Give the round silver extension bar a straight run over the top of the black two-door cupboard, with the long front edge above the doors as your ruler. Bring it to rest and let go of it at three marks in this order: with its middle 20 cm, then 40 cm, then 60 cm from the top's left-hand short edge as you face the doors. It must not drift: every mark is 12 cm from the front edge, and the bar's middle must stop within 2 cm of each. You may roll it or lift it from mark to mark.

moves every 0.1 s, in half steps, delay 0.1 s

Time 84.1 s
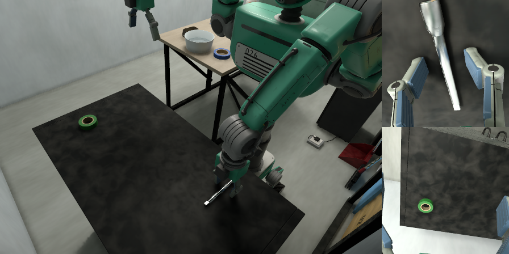C544 R465579445500600500567500426116e534505492 L532646342500600500567500426046e585532372

L503484501
L503470501
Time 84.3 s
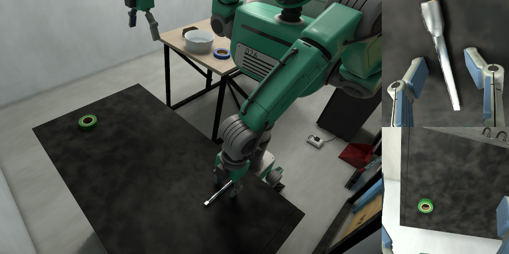C544 R465579445500600500567500426116e534505492 L532646342500600500567500426046e585532372

L503454501
L503446501
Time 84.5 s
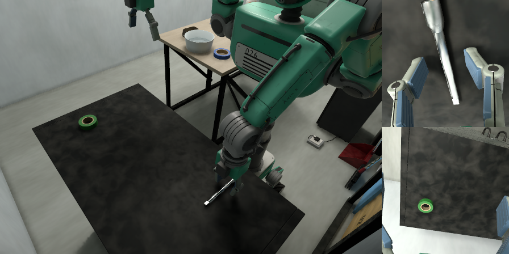C544 R465579445500600500567500426116e534505492 L532641342500600500567500426046e587529373

L503452501
L501468502
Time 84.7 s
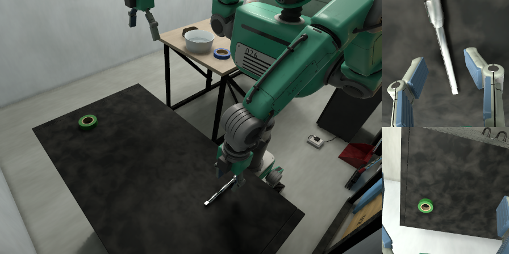C544 R465579445500600500567500426116e534505492 L532636342500600500567500426046e589527375

L501484502
hold
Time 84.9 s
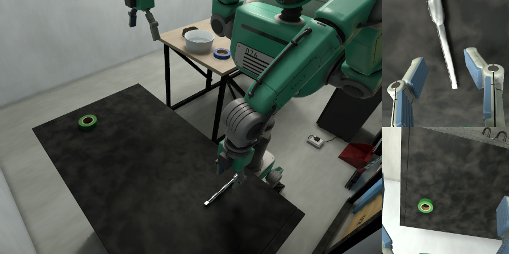C544 R465579445500600500567500426116e534505492 L532634342500600500567500426046e589526375

hold
L502516499
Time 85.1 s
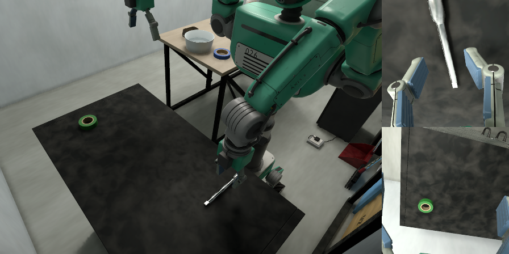C544 R465579445500600500567500426116e534505492 L532634342500600500567500426046e590526375

L502532499
L502546499
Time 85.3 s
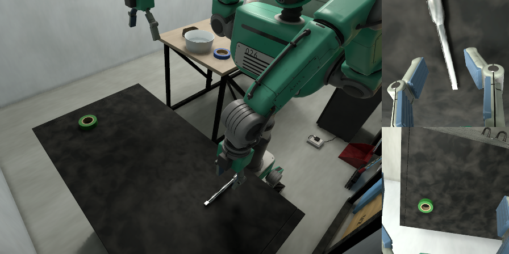C544 R465579445500600500567500426116e534505492 L532637342500600500567500426046e589526375

L500546500498498501500
L501538502
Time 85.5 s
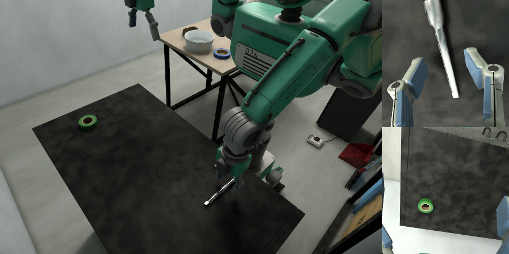C544 R465579445500600500567500426116e534505492 L532642342500600500567500426046e587529373

L501522502
L503508501
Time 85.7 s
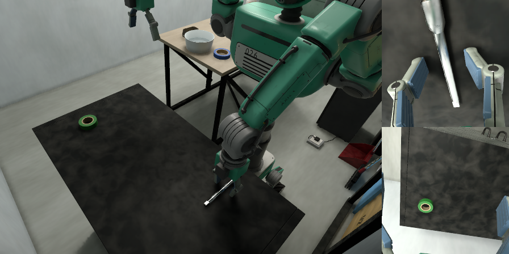C544 R465579445500600500567500426116e534505492 L532646342500600500568500426046e585531373

hold
hold
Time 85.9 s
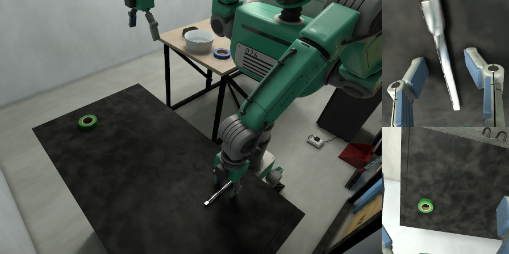C544 R465579445500600500567500426116e534505492 L532647342500600500568500426046e584532373

L503496501500500500463
hold
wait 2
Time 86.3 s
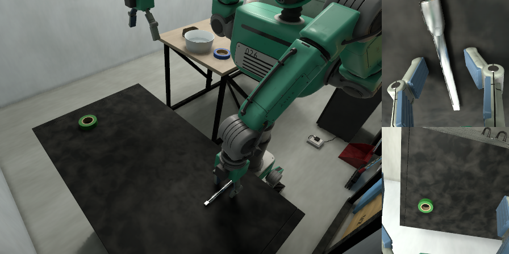C544 R465579445500600500567500426116e534505492 L532646342500600500568500426046e584532373

hold
hold
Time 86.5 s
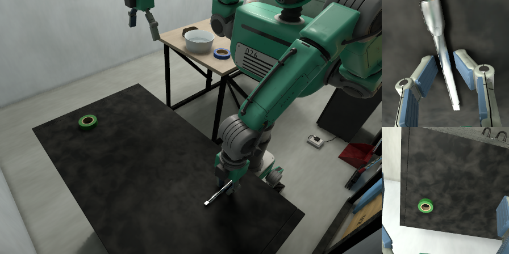C544 R465579445500600500567500426116e534505492 L532646342500600500568500426012e584532373

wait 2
R504508494 L500482504500500500497
R505522485 L492466512
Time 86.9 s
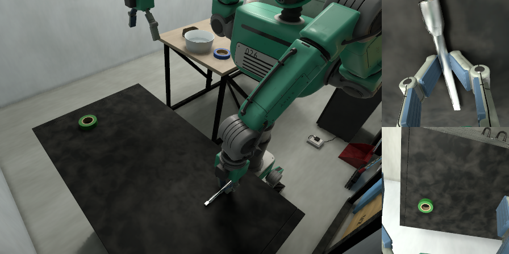C544 R465579445500600500567500426116e534505492 L532646342500600500568500426012e584532373

R505544470 L468460537
R504562459 L444468563
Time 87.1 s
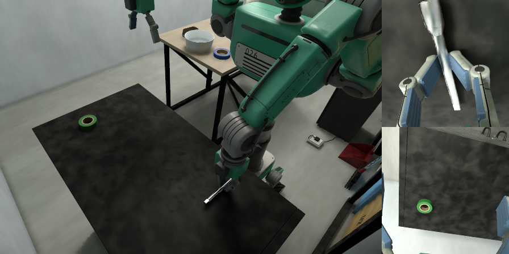C544 R466583442500600500567500426116e532506489 L530642344500600500568500426012e584530376

R503574451 L429482580
R504578448 L425492586e462522533
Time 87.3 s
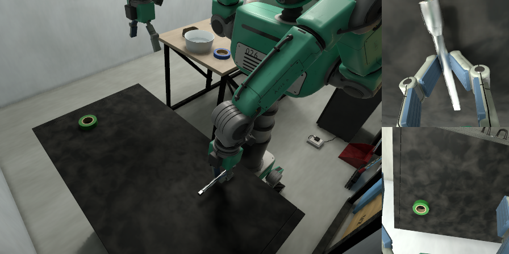C544 R466588439500600500568500426116e531507487 L526640349500600500568500426012e583530379

R506576448 L425496586e468528511
R507572449 L428498582e471532497
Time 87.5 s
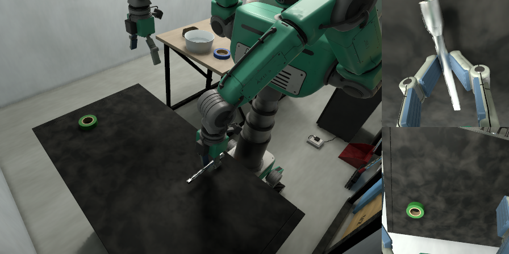C544 R466599432501600501567500426116e527511478 L515640360501600499568499426012e577533384

R507564454 L433500578e470538491
R507552465e465524474 L441506571e470542486
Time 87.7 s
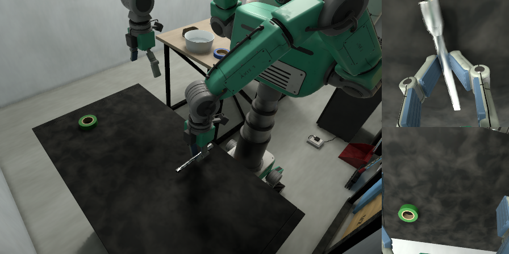C544 R466607426501600501567500426116e525514473 L508640369501600499568499426012e574536384

R505534476e467516488 L457516553e471544484
R505520485 L472526536501502502500e474542485
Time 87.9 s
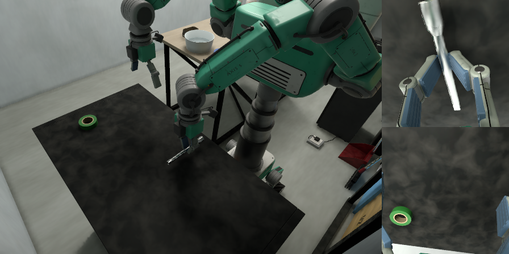C544 R467611424501600501567500426116e523515472 L503640375501600500568499426012e573538383

R505508491 L487526516e482534484
L498520505e489524483
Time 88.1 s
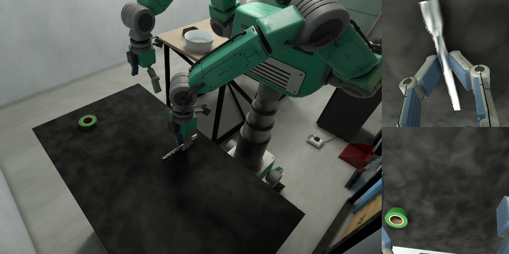C544 R467614422501600500567500426116e521516472 L499643379501600500567499426012e570542382

hold
L504500500
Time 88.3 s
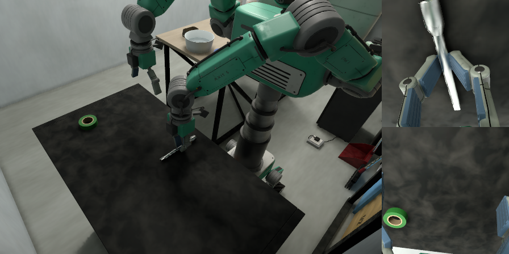C544 R467615421500600500567500426116e521516471 L498646379500600500567500426012e569544381

hold
L503498501500500500497
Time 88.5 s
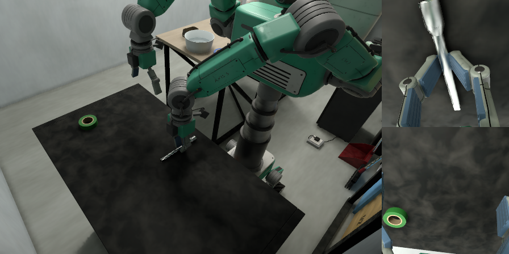C544 R467614421500600500567500426116e521516471 L498646379500600500567500426012e569544380

R503496501 L503498501500500500497
L503498501500500500497
R503494501 L503498501500500500497
R505492502 L503498501500500500497
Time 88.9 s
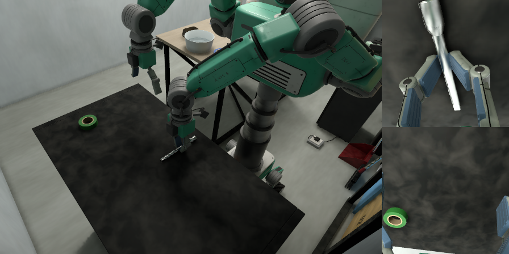C544 R467614422500600500567500426116e521516471 L498646379500600500567500426012e569544381

L504498500501500502497
R504496500 L504498500501500502497
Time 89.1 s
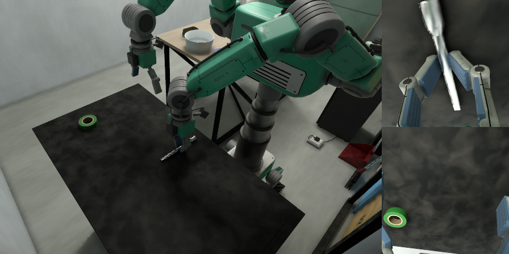C544 R467614422500600500567500426116e521516472 L498646379500600500567500426012e569544381

hold
L502498499
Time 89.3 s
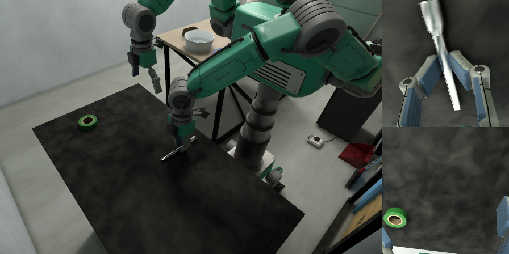C544 R467614422500600500567500426116e521516472 L499646379500600500567500426012e570544380

L502498499500500500497
L502498499500500500497
hold
hold
L503498501500500500534
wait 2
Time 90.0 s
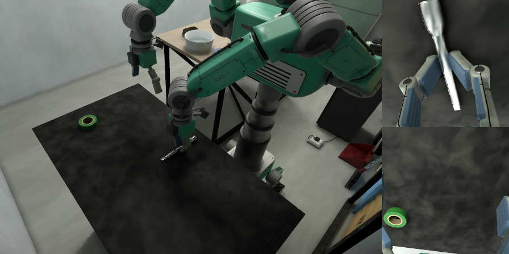C544 R467614422500600500567500426116e521516471 L498646379500600500567500426012e569544381

hold
hold
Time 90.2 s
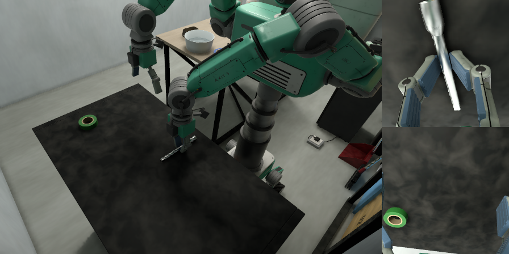C544 R467614422500600500567500426116e521516471 L498647379500600500567500426023e569544381

hold
hold
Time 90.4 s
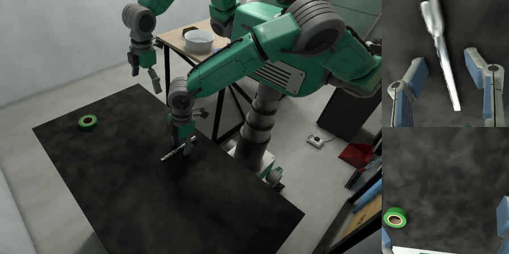C544 R467614422500600500567500426116e521516471 L498647379500600500567500426046e569544381

hold
hold
hold
L504496498
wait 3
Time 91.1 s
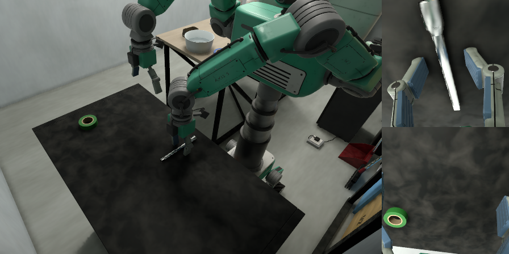C544 R467614422500600500567500426116e521516471 L498646379500600500567500426046e570544380

L504480498
R504498498500500500482 L506458498
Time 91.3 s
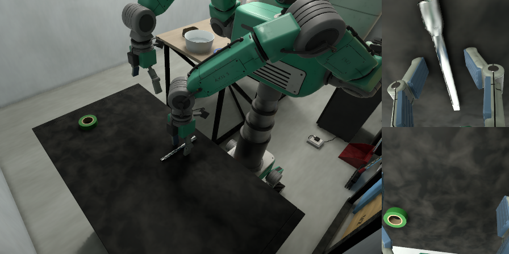C544 R467614422500600500567500426116e521516471 L498645379500600500567500426046e570544380

R513502490 L513430486
R526508478501500502465 L526416469500500500523
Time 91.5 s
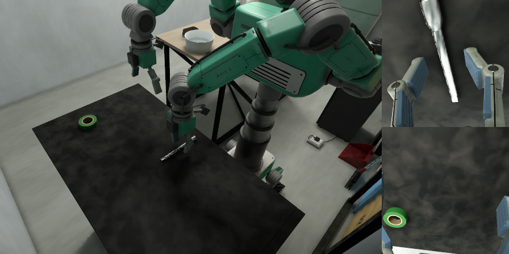C544 R468614421501600500567500426116e522516471 L499639378500600500567500426046e573540380

R541518459e493514483 L541422444
R556526442500500500460e480516484 L552442424500500500540
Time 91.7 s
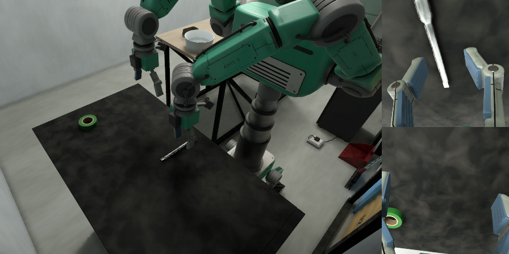C544 R470616419500600501567501426096e523516470 L502632375500600500567500426046e575537379

R565534432498500501479e480522478 L560458412500500500540
R566534431498500501478e485526469 L562464411500500500540
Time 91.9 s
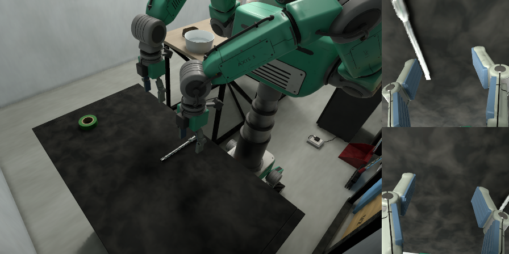C544 R476619412500600501567500426064e521518469 L507627366499600500567500426074e581533375

R568534430e485530465 L565464412501500497531
R568532430e480534463 L563464413
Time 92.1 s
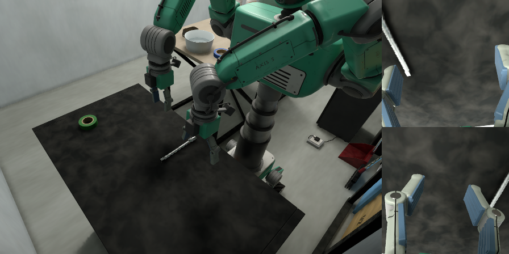C544 R483623404500600500567501426045e520520466 L514624357499600500567501426107e588530370

R568536430e476538463 L555468420
R565534433e480542458 L547474432
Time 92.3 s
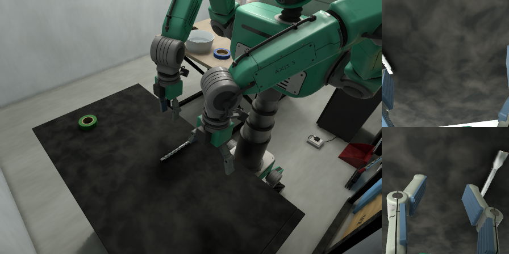C544 R490627397500600500567501426045e519523462 L520620347500600500567500426116e594529365

R557528444e486540461 L533480456
R546524455e484538468 L521486474
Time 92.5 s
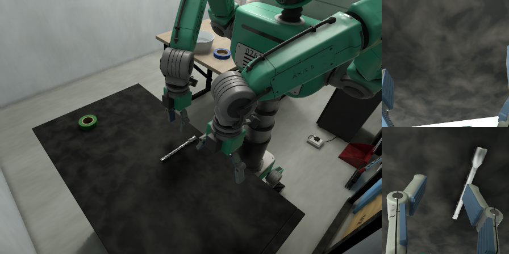C544 R496631389499600501567501426045e517527458 L524618340500600501567500426116e598528362

R532516469e484530477 L509492490
R519510483e487522484 L502496499
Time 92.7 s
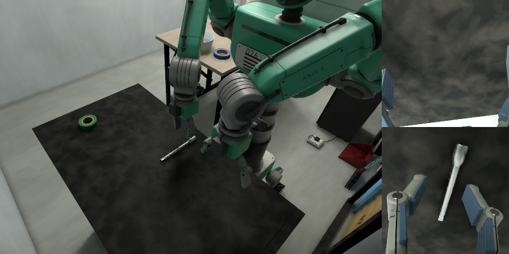C544 R501634385499600501567501426045e516531455 L526617338500600501567500426116e601527360

R508502494e492512490
hold
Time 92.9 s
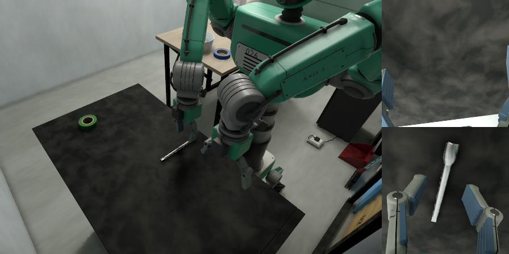C544 R502635383499600501567501426045e515532453 L526617338500600500567500426116e601527360

hold
hold
hold
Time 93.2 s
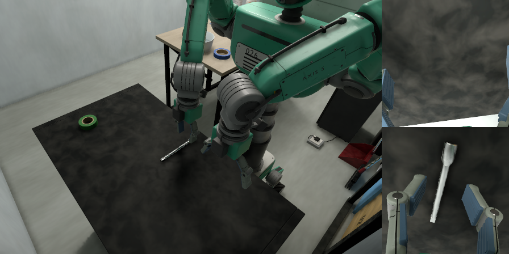C544 R503635383500600500567500426045e515533453 L526617338500600500567500426116e601527360

hold
R499498503 L500496504
R497498503 L498496505
L498496505
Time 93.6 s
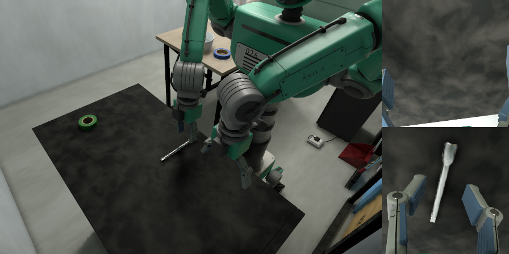C544 R503635383500600500567500426045e515533453 L526617338500600500567500426116e601527360

hold
L500496504
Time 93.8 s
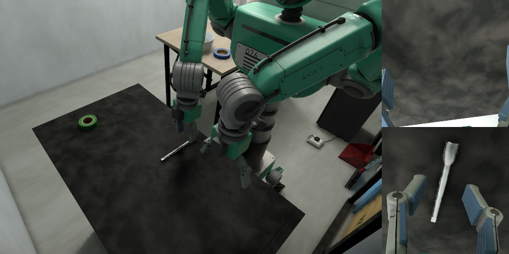C544 R502635383500600500567500426045e515533453 L526617338500600500567500426116e600527360

hold
R496504502
R490518496
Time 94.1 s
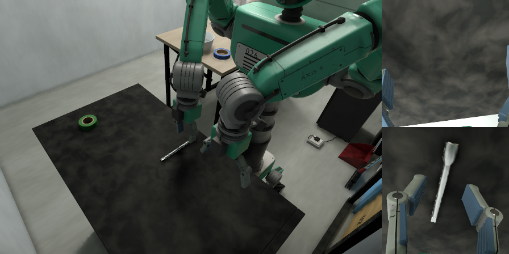C544 R502635383500600500567500426045e515533453 L526617338500600500567500426116e600527361

R485534491
R482544488500502500500e467544479
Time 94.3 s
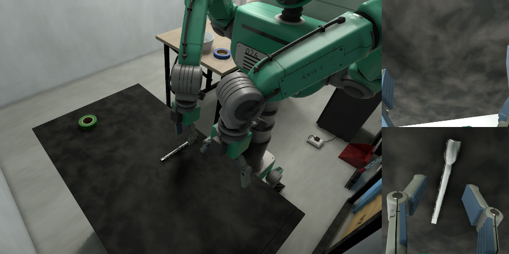C544 R501639382500600500568500426045e513536451 L526617338500600500567500426116e600527361

R485542491e463542485
R490532498
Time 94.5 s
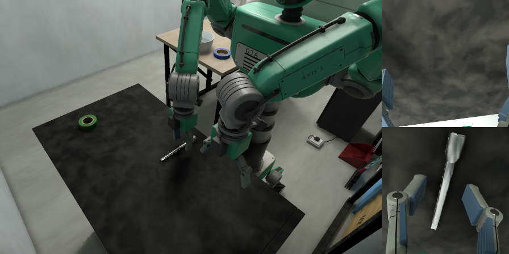C544 R499644380500600500567500426045e510540449 L526617338500600500567500426116e600527361

R499518503
hold
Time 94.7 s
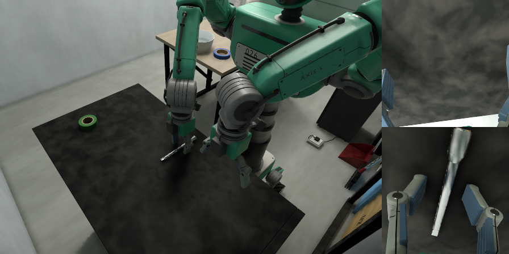C544 R498646380500600500567500426045e509542449 L526617338500600500567500426116e600527361

hold
hold
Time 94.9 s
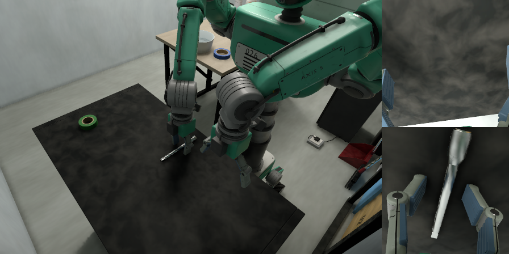C544 R499646380500600500567500426045e509542448 L526617338500600500567500426116e600527361

R499496503499500498463
hold
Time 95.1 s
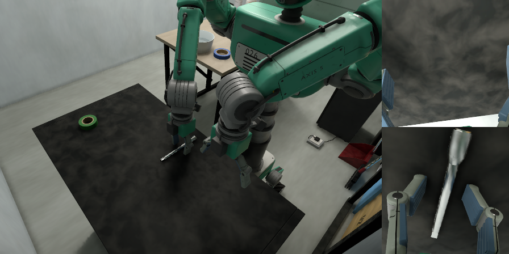C544 R498646380500600500567500426045e509542449 L526617338500600500567500426116e600527361

hold
hold
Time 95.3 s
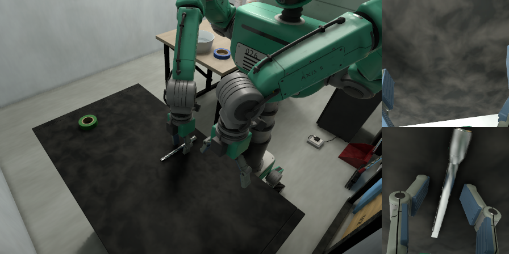C544 R498646380500600500567500426030e508542449 L526617338500600500567500426116e600527361

hold
hold
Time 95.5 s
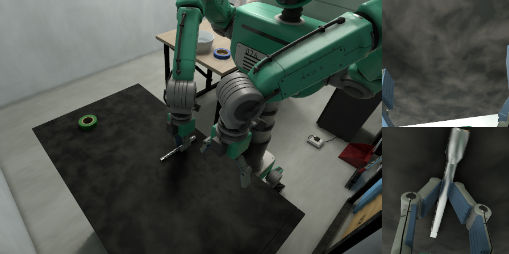C544 R498646380500600500567500426012e508542449 L526617338500600500567500426116e600527361

hold
hold
R498482505
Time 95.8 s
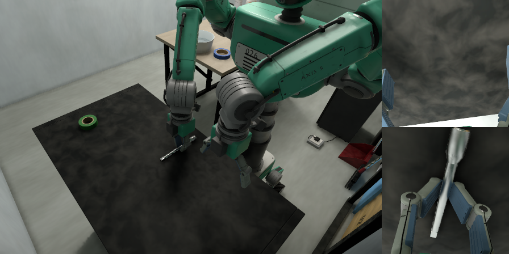C544 R498646380500600500567500426012e508542449 L526617338500600500567500426116e600527361

R490466513
R468460537
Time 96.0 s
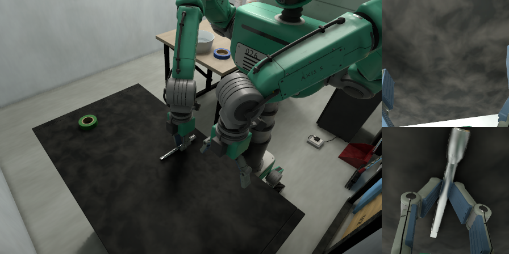C544 R498644380500600500567500426012e508541449 L526617338500600500567500426116e600527361

R445466565
R428480582
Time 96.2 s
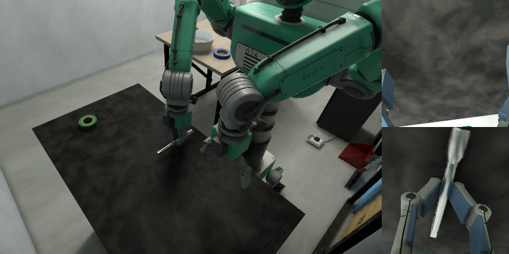C544 R492640387500600500567500426012e505536456 L526617338500600500567500426116e600527361

R424492586501500502500
R424496586
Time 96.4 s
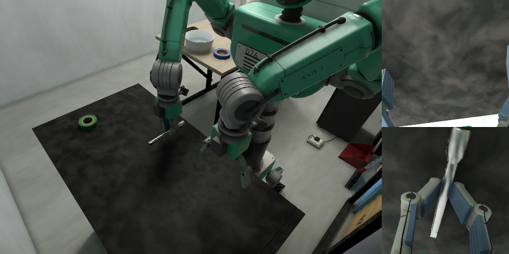C544 R486639393500600499567499426012e503534459 L526617338500600500567500426116e600527361

R425496584
R429500580e451498553
